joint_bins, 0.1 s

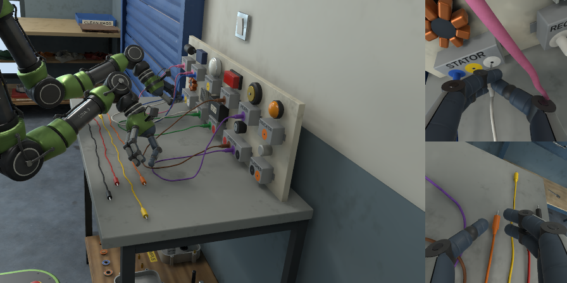R joints -35 7 108 -45 -98 158, 470 -150 53, -4 -82 -57, -89 -23 40, 20, tips 0 -19 145, 12 18 147, -12 18 146. L joints 21 18 93 41 -88 36, 704 350 53, 82 9 -57, -18 -90 -40, 0, tips 0 2 141, 12 -1 144, -12 -16 147. Torso joints 547. Base. Camera 229 -1190 580, 35 85 -39, 93 -34 9

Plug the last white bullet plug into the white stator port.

128 128 128 128 128 128 40 128 128 128 128 128 128 128 128 128 128 128 128 128 128 128 0 128 128 128 128 128 128 128 128 128 128 128 128 128
